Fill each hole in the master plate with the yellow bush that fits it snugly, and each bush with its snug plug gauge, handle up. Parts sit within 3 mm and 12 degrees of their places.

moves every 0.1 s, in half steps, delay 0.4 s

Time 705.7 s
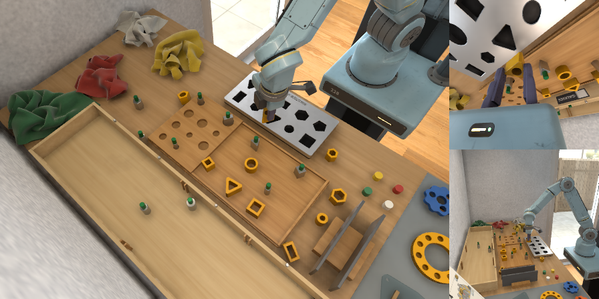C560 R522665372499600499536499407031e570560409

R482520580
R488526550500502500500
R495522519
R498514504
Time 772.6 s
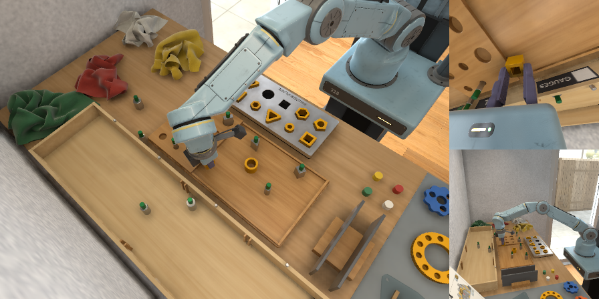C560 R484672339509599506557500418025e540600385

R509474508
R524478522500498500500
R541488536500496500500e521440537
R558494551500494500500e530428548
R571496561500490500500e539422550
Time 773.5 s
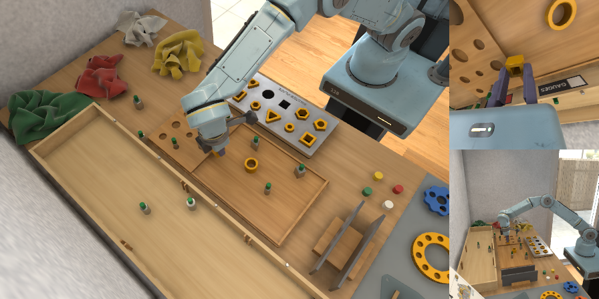C560 R492668347509599506559499420025e545587393

R579498568502490499500
R580498570502488499500
R581500571500488497500
R575500571499490498500
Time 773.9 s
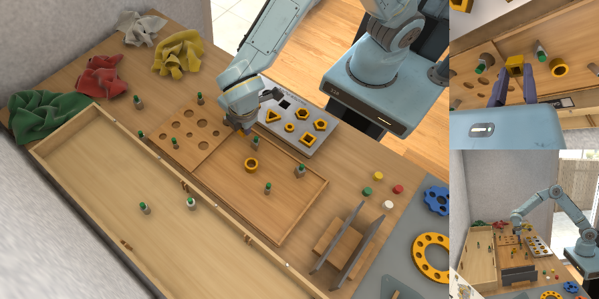C560 R509668362509599507566500425025e555572403

R565502561500492500500
R554504547502494499500
R532512528502496499500
R513516513
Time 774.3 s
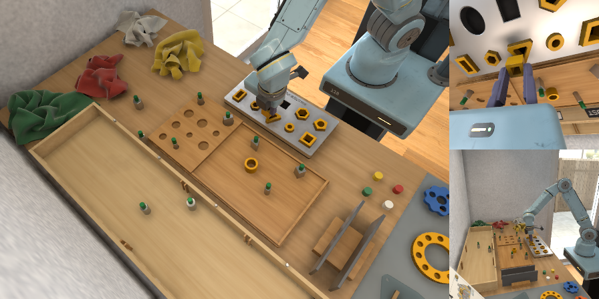C560 R527668377509599508572500431025e566561412

R502514503
hold
hold
hold
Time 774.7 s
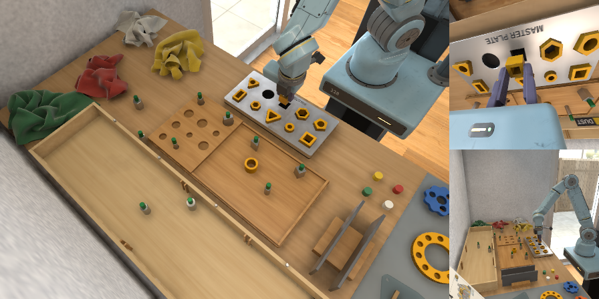C560 R538669388508599509576499435025e574556417

hold
R500502497
R499504496
R499506496498500501500
R499506498
R500508500
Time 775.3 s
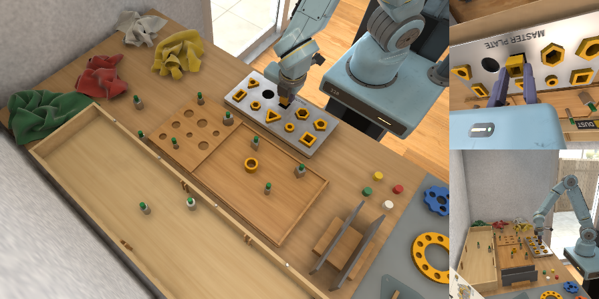C560 R539671388509599509576499435025e573557417

R500510500
R500512500
R500512500
R500512500
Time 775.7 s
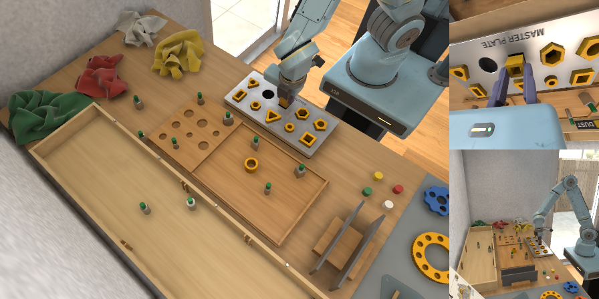C560 R539672388508599508576499435025e572557416

R500514500
R500514500
R500510500
hold
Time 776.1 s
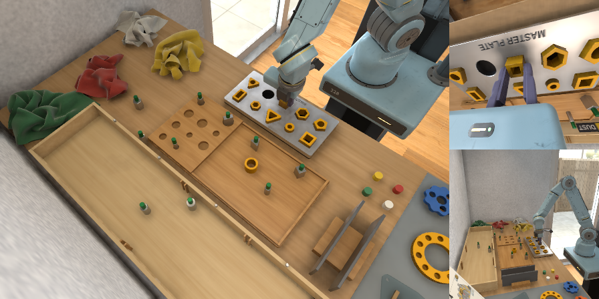C560 R539675388508599508576499435025e570558415

hold
R500502497500500500514
R502502496500500500508
hold
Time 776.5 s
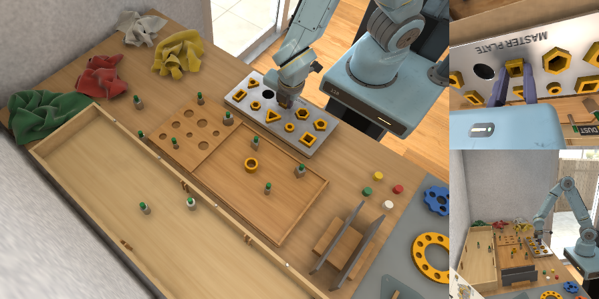C560 R539677388508599508576500435025e568559414

hold
hold
hold
hold
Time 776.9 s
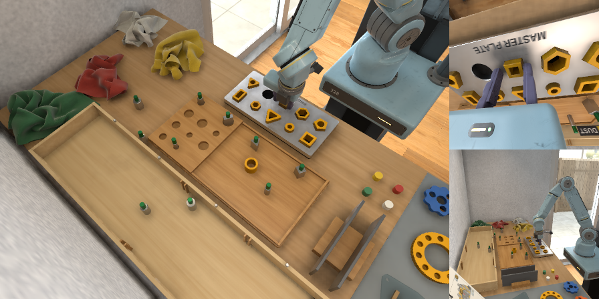C560 R539677387508599509576500435034e568560414

R500480497
R495460491
R485452471498496501500
R473454445497492502509
R461464421495492504500
R453476407495492504500
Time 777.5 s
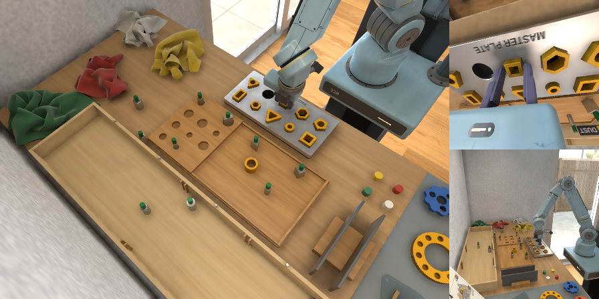C560 R539676387508599508576499435033e570559415

R448492401495490504500
R448498401494490505500e452538459
R450502400494490505500
R451506401494490505500
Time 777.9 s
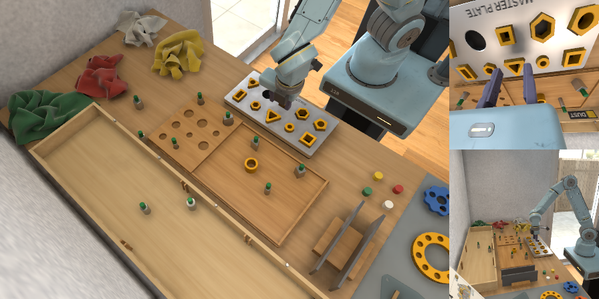C560 R533666376506600506578500438042e572558413

R454518409495492504500
R459528425495494504500
R474532454497496502500
R490528480
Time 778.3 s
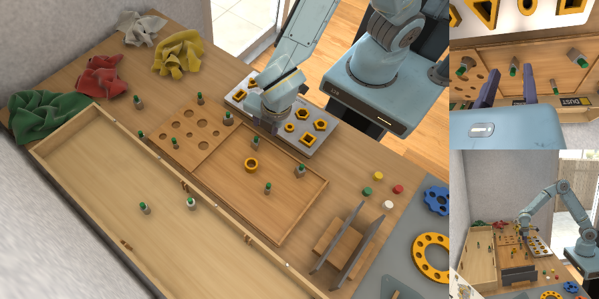C560 R522664354502600503583500444042e562566404

R498516497
R500506500
hold
hold
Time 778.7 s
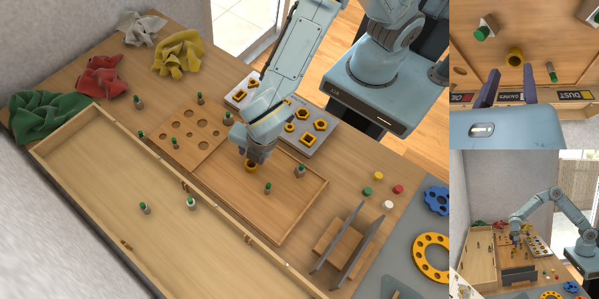C560 R514669338500600501586500449042e555576393

hold
R501506502498498501500
R502514503
R500520503
R498520501
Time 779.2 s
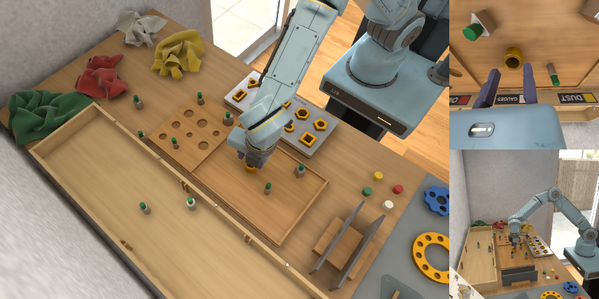C560 R514672337500600500586500449042e554577392

R500518500
R500512500500500500460
R498506501500500500460
R498502501500500500460
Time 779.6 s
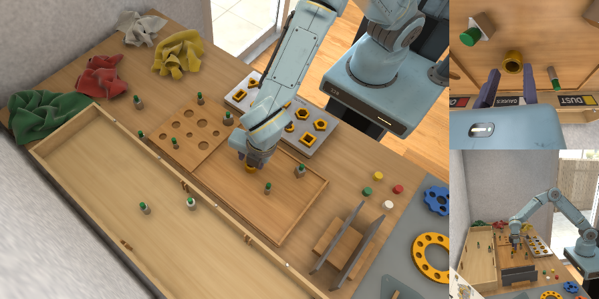C560 R514674338499600500586500449042e554578392

hold
hold
R500496500
R500490500
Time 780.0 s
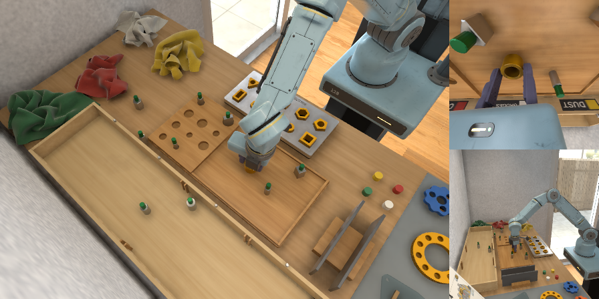C560 R514677338499600500586500449035e553579392

R500480500
R500476500
R500484500
hold
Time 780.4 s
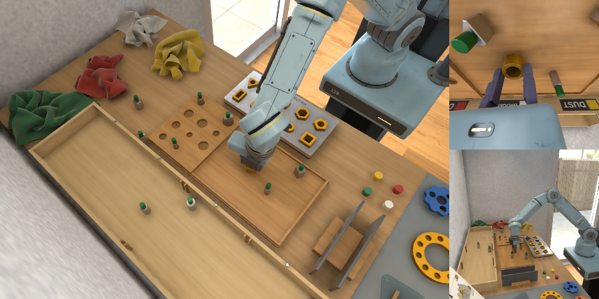C560 R514677338499600500586500449034e553579392

hold
hold
R500482503
R501462504
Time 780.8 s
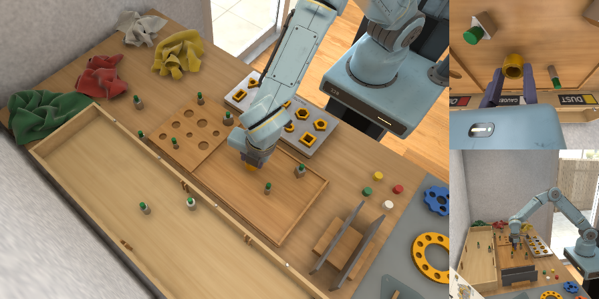C560 R514673338499600500586500449034e554577393

R504446518
R509446534
R516464559500498500500
R521486575500496500500
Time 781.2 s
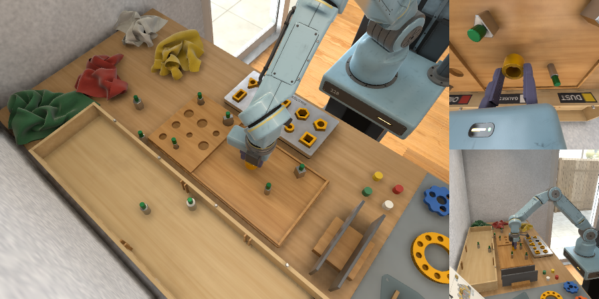C560 R514670338499600500586500449034e555577393

R523498591499496498500
R526498601500496497500
R527498603502494499500
R527500603502494499500
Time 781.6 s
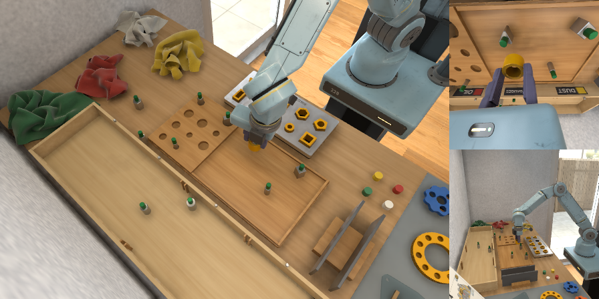C560 R516661348499600499587501450034e560569400

R527500603502494499500
R526500601
R523502591500496500500
R520510578500496500500
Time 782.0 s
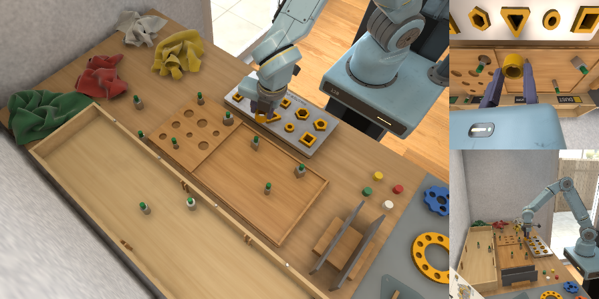C560 R522661370500600499589500453034e567560413

R514530557
R510548535
R504546518
R502532506
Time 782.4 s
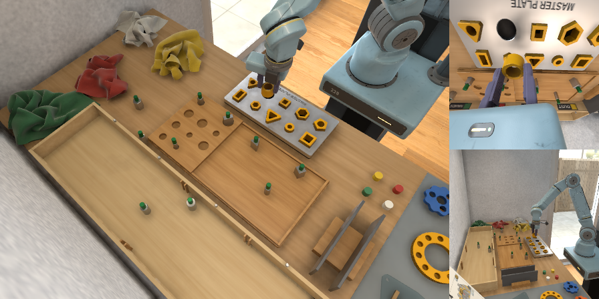C560 R527661391500600499590500457034e575555424

R501516502
hold
R499500498
hold
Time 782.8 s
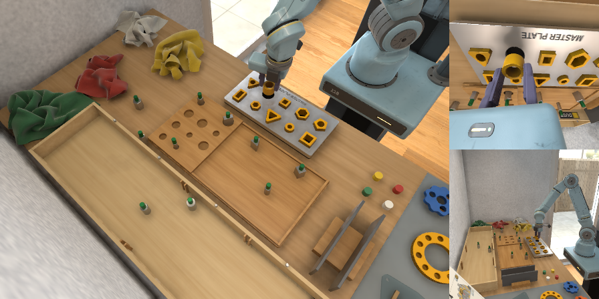C560 R529670398500600500590500457034e572556426

hold
hold
R500504500
R500508500500500503500
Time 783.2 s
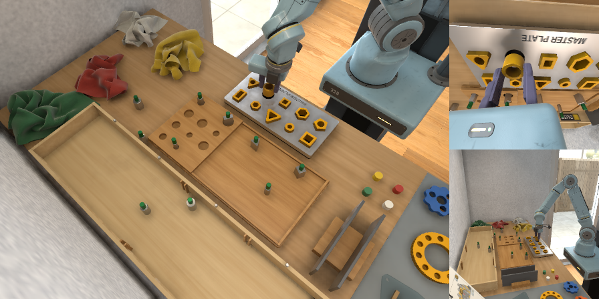C560 R529672398500600500590500457034e571556425

R500510500
R501510502
R500510500
R500510500e490506503
R500516500e485508504
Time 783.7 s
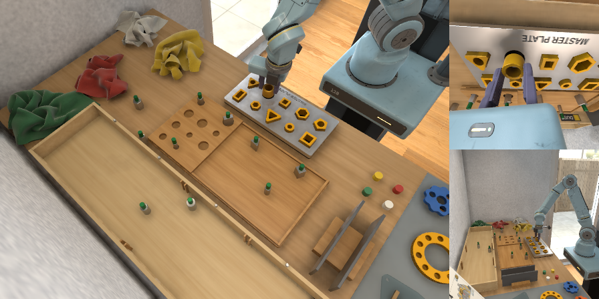C560 R529673398499600500590501457034e570557425

R500522500
R499522498
R496520495
hold
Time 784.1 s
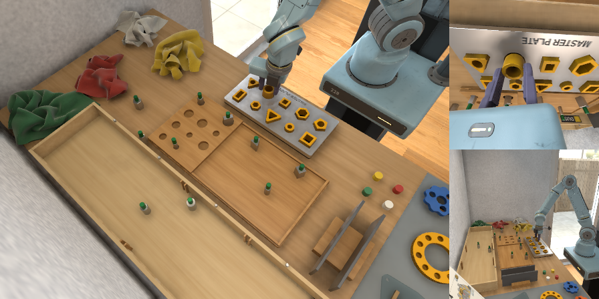C560 R529674398498600500590501457034e569557425

hold
hold
hold
R498502497
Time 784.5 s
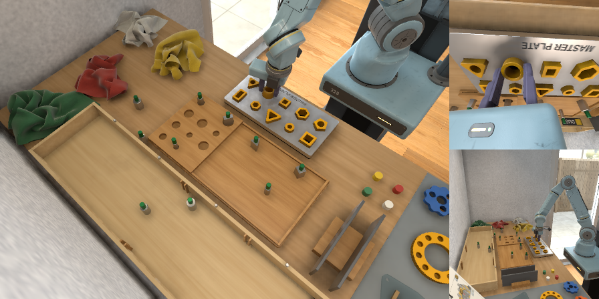C560 R529677398499600500590501456034e567558424

R498498497
R498492497
R498486497
R499482498
R499480498
R499484498
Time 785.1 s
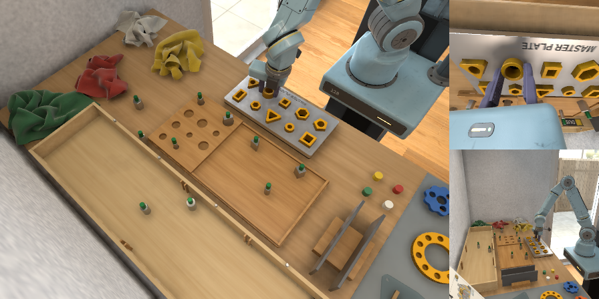C560 R529677398499600500590501457034e567559424

R500490500
R500494500
hold
hold
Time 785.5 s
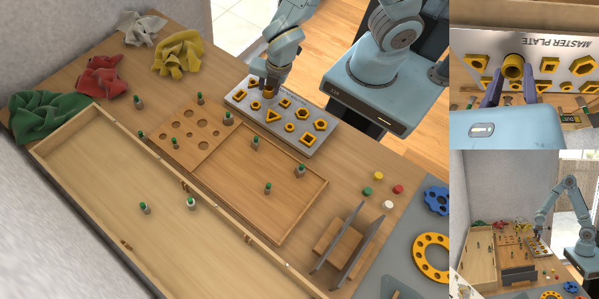C560 R529673398499600500590501457034e569557426

hold
hold
R500500500504500499500
R500502500510500497500
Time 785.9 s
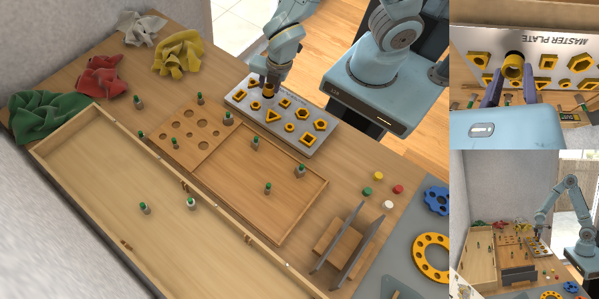C560 R529672398499600500590501457034e570557426

R500504500512500496500
R500506500511500494500
R500508500
R500510500
R500510500
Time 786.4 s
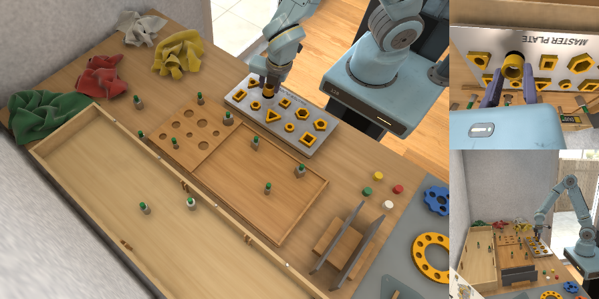C560 R529672398500600503590501457034e570557424

R500510500
R500512500
R500514500
R500512500
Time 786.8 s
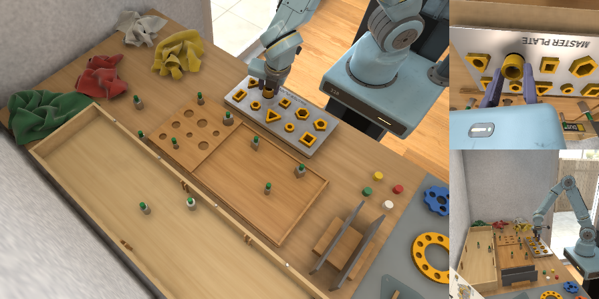C560 R529674398503600508590501457034e568558422

R500508500
R500504500
hold
hold
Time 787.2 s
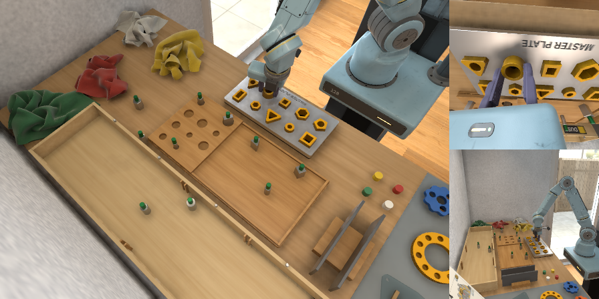C560 R529676398503600508590501457034e566559421

R502500499502500499514
R504500499502500499508
R503500498500500500500
hold
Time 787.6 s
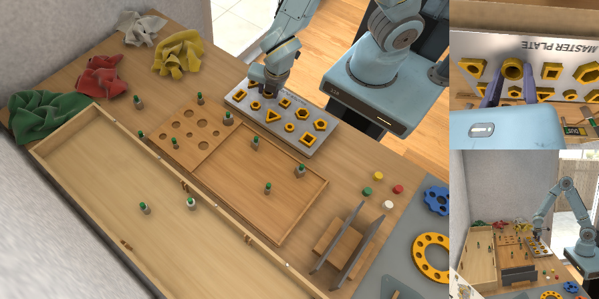C560 R529678398503600508590501457034e565560421

R500500500
hold
hold
hold
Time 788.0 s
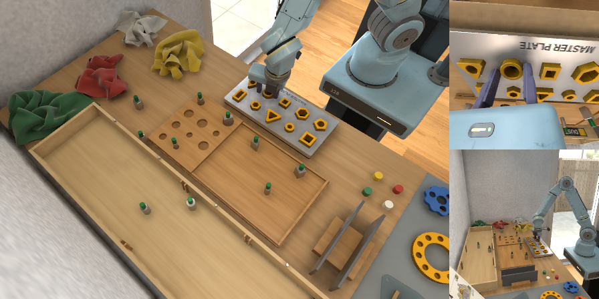C560 R529678397503600508590501457042e565560421

R497488500
R489476499
R462472497498504501500
R431474493497506502477
R410478492496508501500
R403480490496510501500
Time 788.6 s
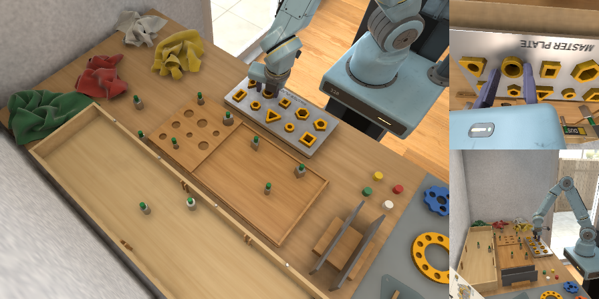C560 R529676397503600508590501457042e566560421

R397482489496510501500
R399482490495510504500
R399480490495510504500
R400480489497510502500
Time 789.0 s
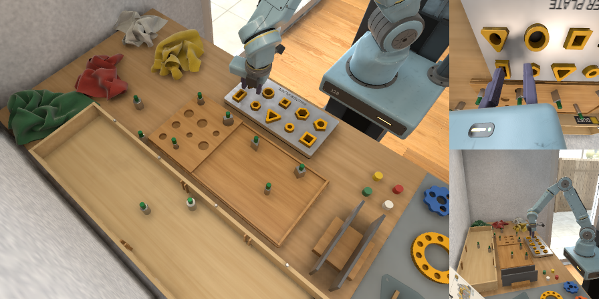C560 R513670396502600506588501452028e563561423

R406484490497508502500
R418488493496508501500
R446500496
R475510497498502501500
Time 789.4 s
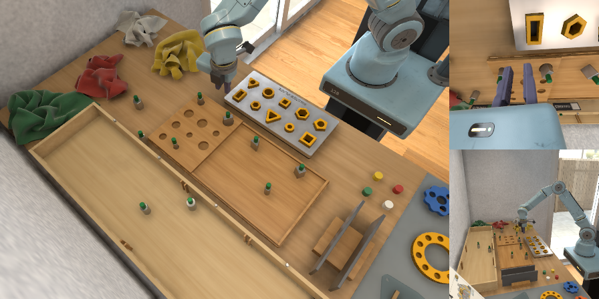C560 R491666394501600502584500446019e552568423

R493508498
hold
R500502500
hold
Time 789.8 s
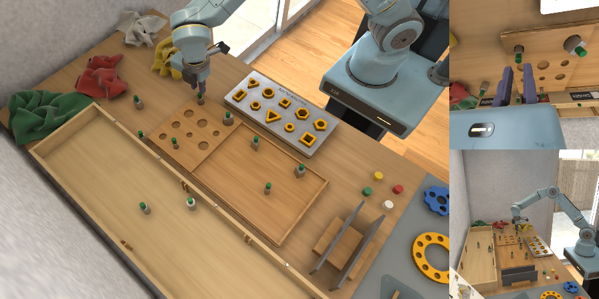C560 R476664392501600500581499442019e543577422

R500500500
hold
hold
hold
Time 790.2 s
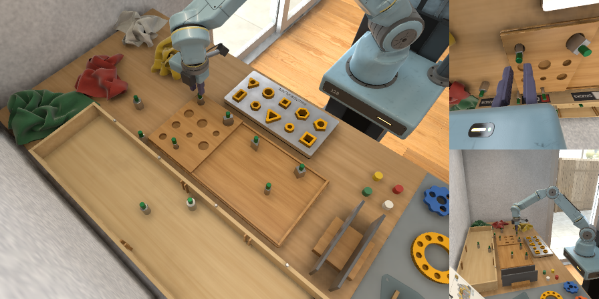C560 R476665392500600500581500442019e542578421

R501502502
R502506503500500503500
R504508505
R504510505500500503500
R502518503
R500524500
R500522500
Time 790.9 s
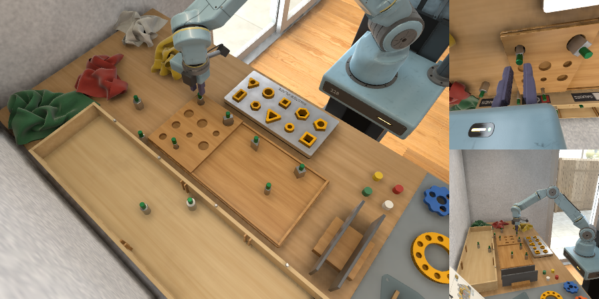C560 R476666393499600500581501442019e542578422

R500514500500500500481
hold
R498502501
hold
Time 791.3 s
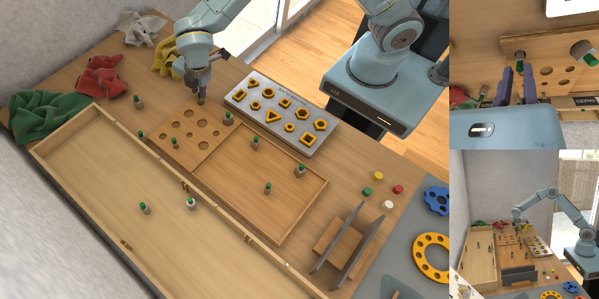C560 R476670393498600500581501442019e542578422

hold
R500496500
R500490500
R500480500
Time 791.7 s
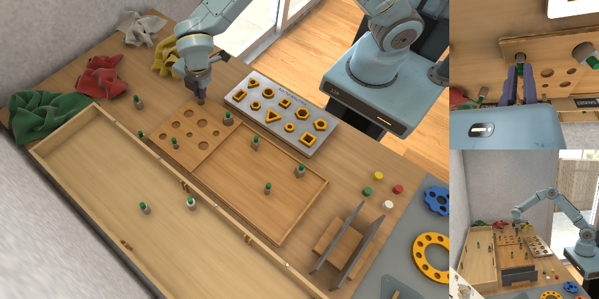C560 R476671393498600500581501442011e541579422

R500476500
R500484500
hold
hold
